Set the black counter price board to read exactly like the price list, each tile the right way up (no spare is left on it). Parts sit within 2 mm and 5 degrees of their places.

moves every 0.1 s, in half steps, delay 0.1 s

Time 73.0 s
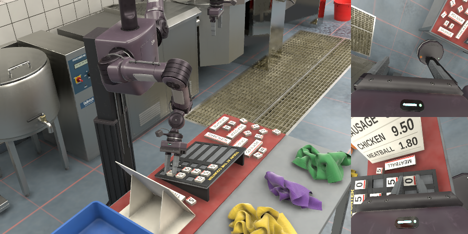C532 R477776575484578440425530559033e488662575 L540692754500600500466500406110e465617769

hold
hold
R498500500500500500500
hold
hold
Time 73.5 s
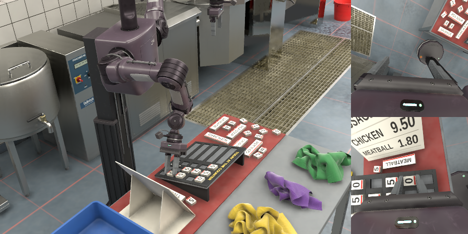C532 R477777575484582444424526560033e486660572 L540692754500600500466500406110e466617769

hold
R498500498
hold
hold
hold
R498500498500500500510
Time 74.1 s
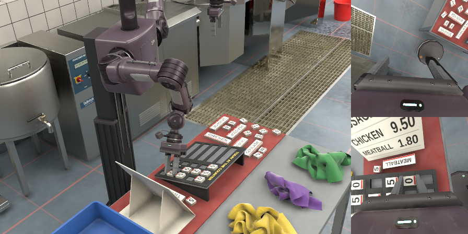C532 R477777575484582445424526560033e486660571 L540692754500600500466500406110e465617769

R498500498500500500505
hold
hold
hold
hold
hold
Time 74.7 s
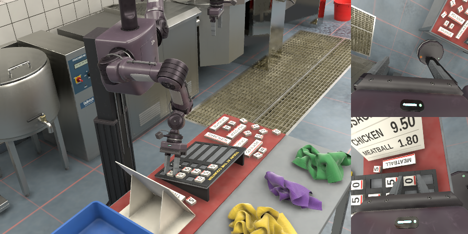C532 R477777575484582445424526560038e486660571 L540692754500600500466500406110e465617769

R496494501
R497484503500500498505
R495474503504494501500
R491468498510484506500
R490470490514468509500e456464461
R488476482518452514500e434478437
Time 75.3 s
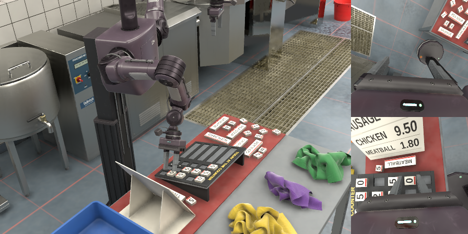C532 R476772575486583446420523556038e483655569 L540692754500600500466500406110e465617769

R488484476520444516500e407494417
R492492473522438515500e386508413
R492496473520436514500e366520416
R492498475517436512500e355532431
R492502475514436509500e344544447
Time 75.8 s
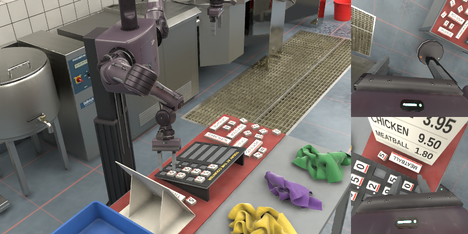C532 R474768569499591459400503509043e455655547 L540691753500600500466500406110e465616769

R493504477512438508500e344552466
R495506479510440506500e343566487
R497510478509440502500e344574507
R493516477507440503500e358568524
R496520481504444501500e392554531
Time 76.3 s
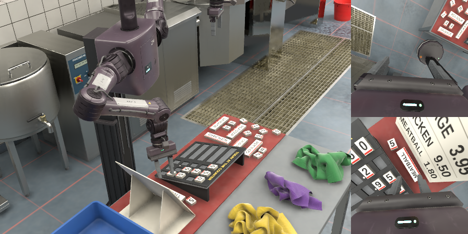C532 R473770562514596475415499448043e405674541 L540692753500600500465500406110e466617769

R496524481504452499500e424526528
R495532487502464498500e459504518
R494536491500474498500e485494507
R499526496
R500518500500496500500
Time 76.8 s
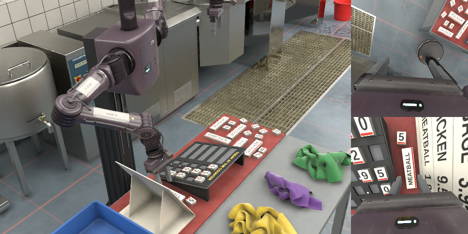C532 R472777558521596483437500422043e394677545 L540691753500600500466500406110e466617769

hold
R498502502
hold
hold
R498510500
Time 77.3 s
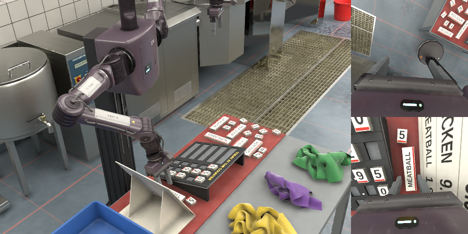C532 R473780558522596483438500421043e396676544 L540691753500600500466500406110e466617769

R498520498
R496522499
R498518500500500498481
hold
R497502503500500500500
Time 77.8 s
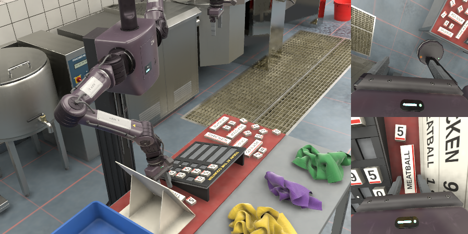C532 R472785558522596483438500421043e398676543 L540691753500600500466500406110e466617769

hold
R498498500
R500498500
R500496500
R498488500
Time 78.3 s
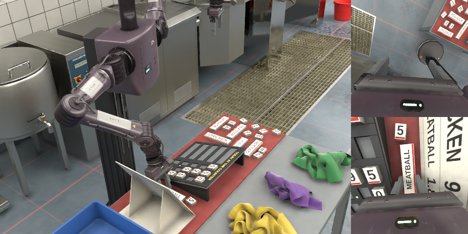C532 R472785558522596483438500421033e399676543 L540691753500600500466500406110e466617769

R498476502
R497456505500506500500e487494505
R496442509502514500500e484492504
R498444525502530498500
R501452541501548496500
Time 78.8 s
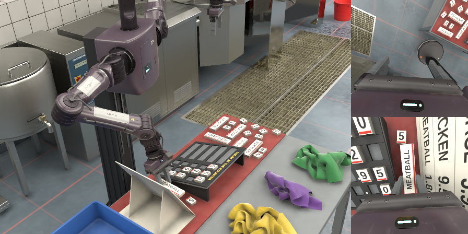C532 R472776559522596483434501424033e395675545 L540691753500600500466500406110e466616769

R508462552501554494500
R513476557500554492500
R518484560500552492500
R519490563500548492500e662490483
R519492563498546492500e677490501 Le502500500
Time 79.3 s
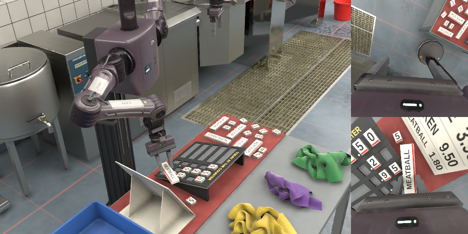C532 R474767573517595475407507463033e416675539 L540691753500600500466500406110e466616769

R522492561498544492500e680480524
R524498568500544492500e682466553 Le503494503
R528498568498544490500e671460576
R531498573498542490500e656462598
R532502577497542488500e634466611
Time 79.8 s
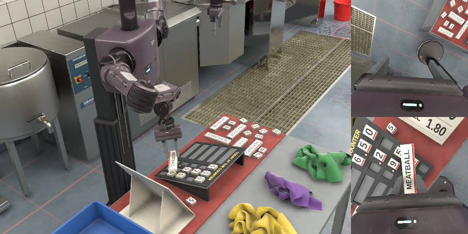C532 R482766593513593466402516508033e472666556 L540692753500600500466500406110e465616769

R539502581497544486500e615464627
R542504585497544486500e592464635
R543508589497542486500e571466638
R542512583499538488500e547474627
R539512573499532488500e530484606
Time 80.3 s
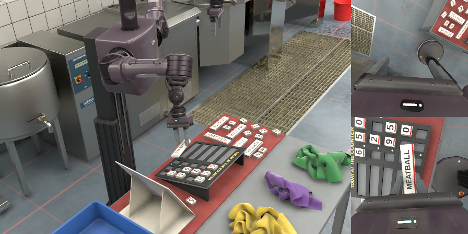C532 R493768616508591459415528545033e495657593 L540692754500600500466500406110e465617769

R533518556498524490500e520504579
R524528533499514494500
R516528515501508496500
R509522502
R502514498
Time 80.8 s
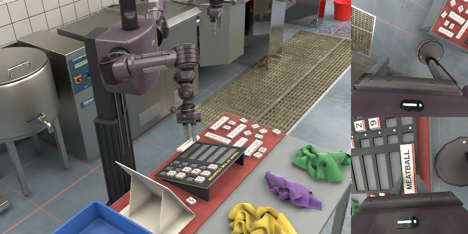C532 R501774627507590457426534558033e498660605 L540692754500600500466500406110e465617769

R500506498
hold
hold
hold
hold
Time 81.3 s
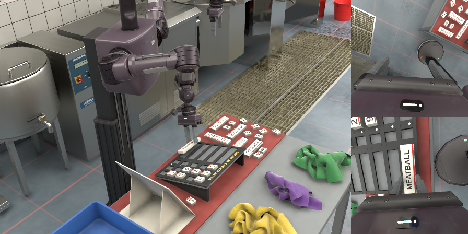C532 R501776627507590457426534558033e498662605 L540692754500600500466500406110e465617769

hold
hold
hold
R497498497
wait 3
R498508498
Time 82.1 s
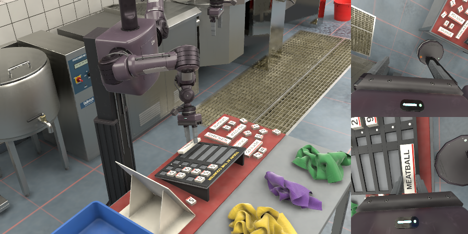C532 R501776626507590457426534558033e498662605 L540692754500600500466500406110e465617769

R500516498498498502500
R500518498
R502514498
R498508500502500500500
R497504505504500501500
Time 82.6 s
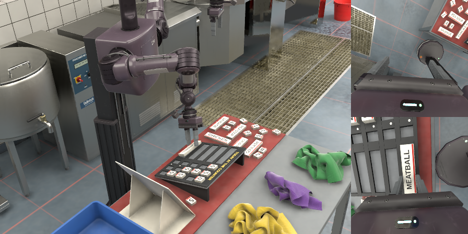C532 R502780626506590456425533557033e499664606 L540692754500600500466500406110e465617769

R498504500509500504500
R500506498512498508500
R500504498510500506500
hold
hold
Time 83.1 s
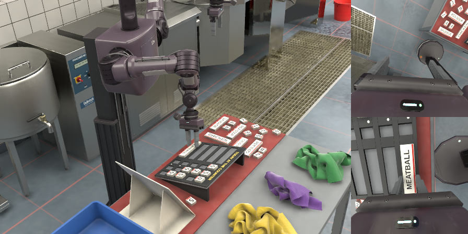C532 R502781626502593463424525559033e498664601 L540691754500600500466500406110e465617769

R498500498500500498510
R498500498500500500505
hold
hold
hold
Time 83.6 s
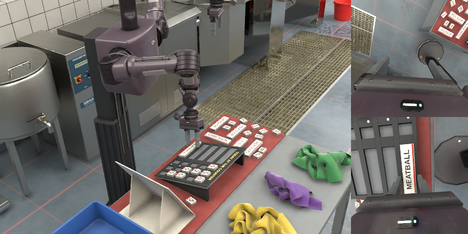C532 R502781626502593463424526559038e498664601 L540692754500600500466500406110e465617769

hold
R498496500
R496488501
R492478500502498500508
R487468489502490502500
R484460473503480505500
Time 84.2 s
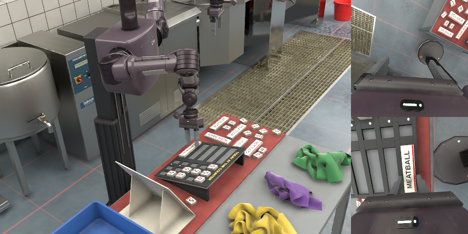C532 R501779626502593463423525559038e498663600 L540692754500600500466500406110e465617769

R479460453506468509500e474448450
R477464436507456513500e462442435
R477466425507448515500e448456409
R476466423507444515500e432484384
R478468423507442513500e414496374
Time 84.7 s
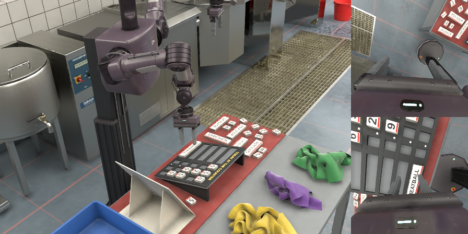C532 R497768613505595469406515530046e489650582 L540692754500600500466500406110e465616769

R481470424507440513500e399508382
R483472426507438513500e385518391
R485474427507438511500e370526400
R487476427506436507500e365526422
R488478429506434507500e363530439
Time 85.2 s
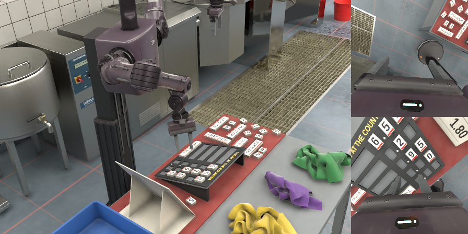C532 R493760592508598480403503474046e460653550 L540692754500600500466500406110e465617769

R488480431505432505500e367538459
R493482432505432503500e379542474
R495484433505432503500e396542487
R497486433502432502500
R500490436502430500500
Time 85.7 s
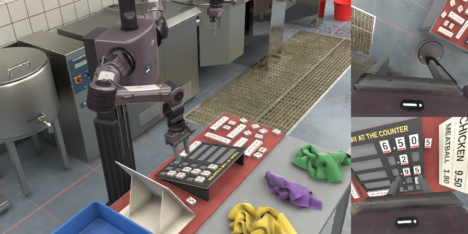C532 R491755573513599493438502422046e425663539 L540691753500600500466500406110e465617769

R503492440503428497500
R503498442503428495500
R505504443500428492500
R508512447500428490500
R511520450500428490500
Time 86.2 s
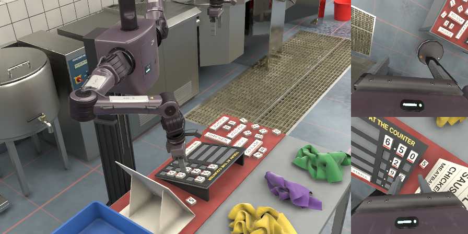C532 R493754556517598505501505400046e410670540 L540691753500600500466500406110e466617769

R514534454499430488500
R516548461499436488500
R512562471497448488500e531510493
R510570481498464490500e532514495
R504568491499480494500
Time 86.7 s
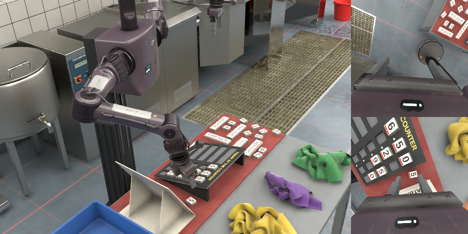C532 R497768543520596517561502421046e416672539 L540691753500600500466500406110e466617769

R503556497499490496500
R498540500
R498524502
R498510502
hold
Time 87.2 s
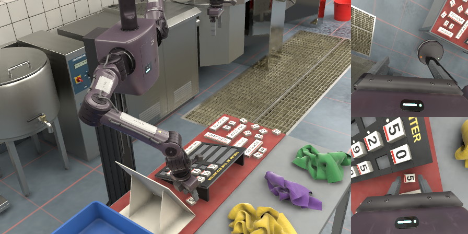C532 R498780543521596519566500425046e420673539 L540691753500600500466500406110e465617769

hold
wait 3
R500498502
R501498504
hold
hold
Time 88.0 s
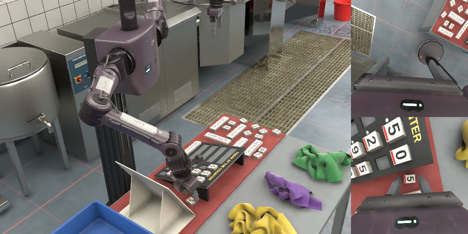C532 R498780543521596519566500425046e420673539 L540691753500600500466500406110e465617769

hold
R496508501500498500500
R496518501
R496522501
R498518500500500500478e510512500
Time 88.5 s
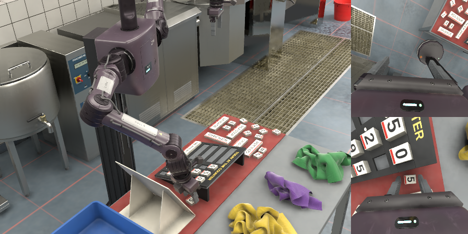C532 R498783543520596519567500426046e421674539 L540691753500600500466500406110e465617769

R498510502e506514499
Re504504499
hold
hold
hold
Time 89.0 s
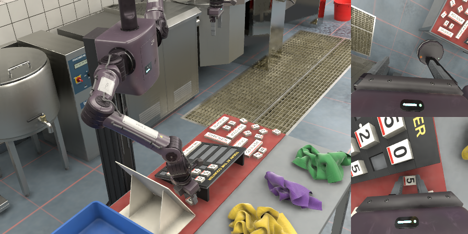C532 R498785543520596519567500426033e422675539 L540691753500600500466500406110e465617769

R498498500
R498488500
R498474500
R491460496498498498500
R479450490493496495500
R462442494488494492500
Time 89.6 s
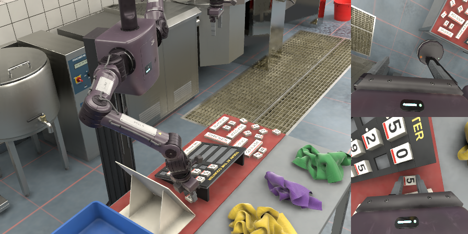C532 R497780542521596518567499426033e419674539 L540691753500600500466500406110e465617769

R454438504481490488500
R469440536476486485500
R492446565474486485500
R518462580478488486500
R532480579483490489500
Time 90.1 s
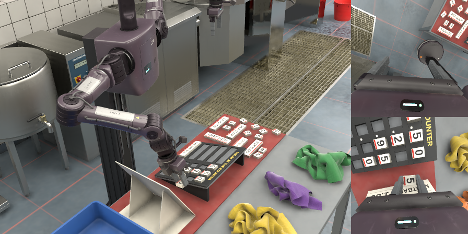C532 R489764549531595503573478435033e397675544 L539691753500600500466500406110e466616769

R532502560490494494500
R523518538495498497500
R512520516498498498500
R503516503
R500508498
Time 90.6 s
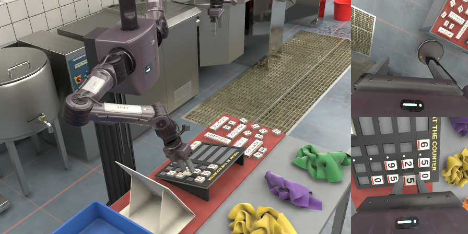C532 R497765562536593496575468442033e405674541 L540692753500600500466500406110e466617769

R500504500
hold
hold
hold
hold
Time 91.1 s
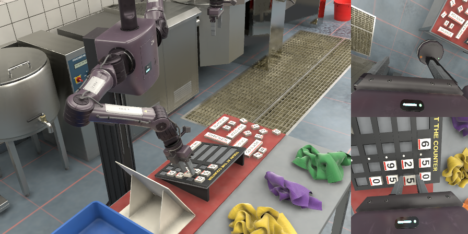C532 R497766562537593496575468442033e406674541 L540691753500600500466500406110e466616769

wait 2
R500506500
R502516498
R502516498
R502512500
R499508504502500500500
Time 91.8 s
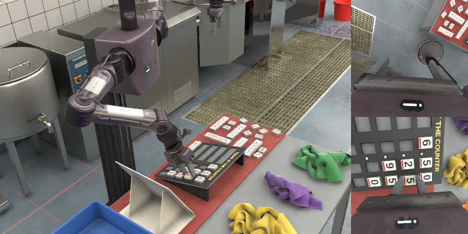C532 R498769562536593496575468442033e407675541 L540691753500600500466500406110e466617769

R497504507506500499500
R498502502512498499500
R500504498516496500500
R500504498512498499500
hold
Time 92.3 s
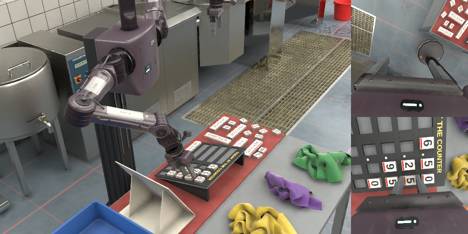C532 R498771562536593504576473441033e407675541 L540691753500600500466500406110e466617769

hold
R498500500500500500510
R498500500500498500505
hold
hold
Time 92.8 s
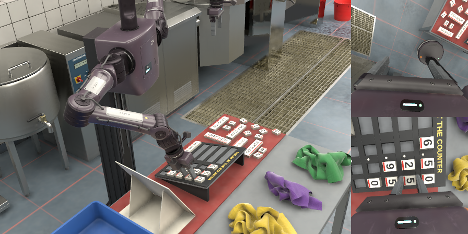C532 R498771562537593506576474441035e406675541 L540691753500600500466500406110e466616769

R500496500
R497486503
R495474507
R498456519
R510442533500500502500
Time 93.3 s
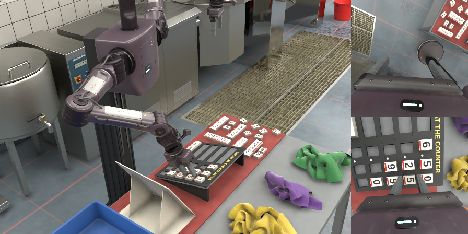C532 R498766564537593506576474441038e404675541 L540691753500600500466500406110e466617769

R537444555501502504500
R565456577502500508500e616472480 Le504500501
R584472588502500508500
R591484586500500508500
R592496588502500510500
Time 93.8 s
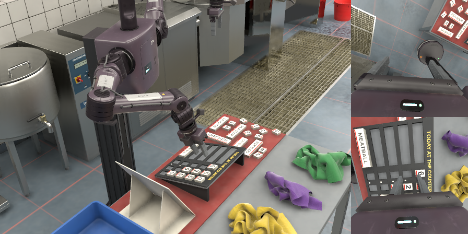C532 R513756581532594507577478440038e426670539 L540692753500600500466500406110e466617769

R591502584502500510500
R591510582502500508500e642492554
R594516579502500508500e633498568
R597522574502500510500
R597528572502500510500
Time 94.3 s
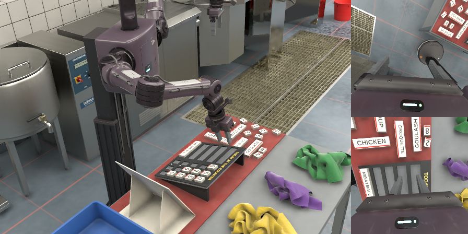C532 R539759604522597508578487439038e466667551 L540692754500600500466500406110e465617769

R597534566502500510500
R594542561502500510500
R581546547502500510500
R568548536502500508500
R550546521501500506500
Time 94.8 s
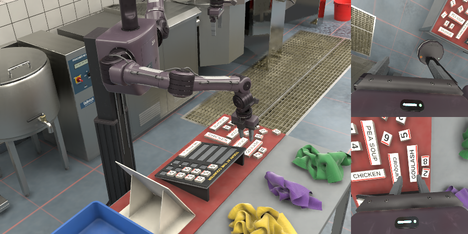C532 R564770621511599510579497439038e492674580 L540692754500600500466500406110e465617769

R533544509501498504500
R516536500
R503524497
R497510497
hold
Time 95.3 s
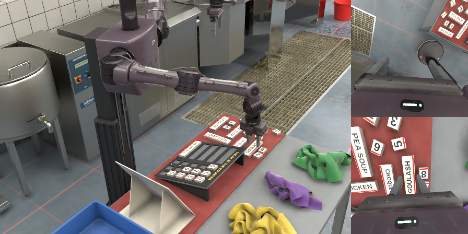C532 R571780624508599511579500439038e497683598 L540692754500600500466500406110e465617769

hold
hold
hold
hold
R495498497
R493498495
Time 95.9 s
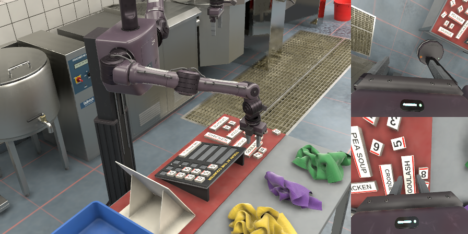C532 R571780624509599511579500439038e497683598 L540692754500600500466500406110e465617769

R493498495
hold
hold
R494510499
R492520500
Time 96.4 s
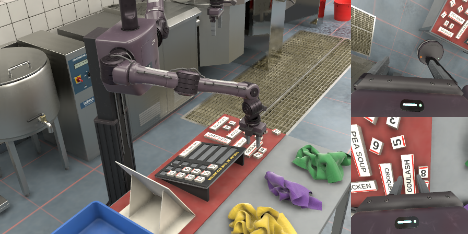C532 R571780623509599511579500439038e497683597 L540692754500600500466500406110e465617769

R494522499
R496518499500500500486
hold
R496500499
hold
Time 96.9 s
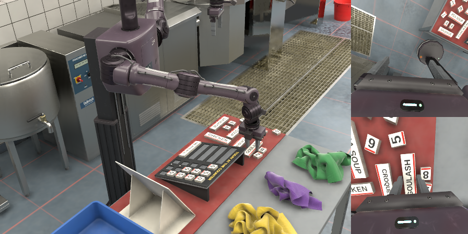C532 R570785624508599511580500439038e497686599 L540692754500600500466500406110e465617769

hold
hold
R496496499
R496488499
R496474499500502500500
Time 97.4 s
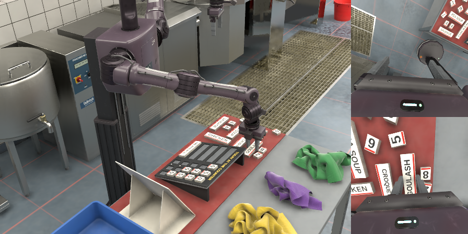C532 R570785623508599511580500439033e497686599 L540692754500600500466500406110e465617769

R496456501500510500500
R493442504500520502500
R487442507498540502500
R483452508497560505500
R479462507497572505500
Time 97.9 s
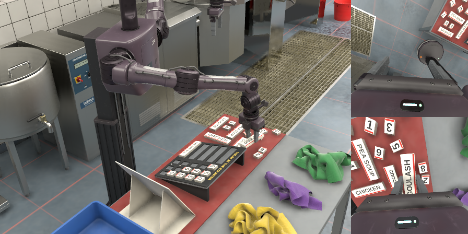C532 R569772625510599508563500422033e497680594 L540692754500600500466500406110e465617769

R474468504496576501500
R471472500496576499500e494488485
R470476497498578498500e498478490
R468480493500578498500e498468490
R465482490499578496500e498464492 Le510500498
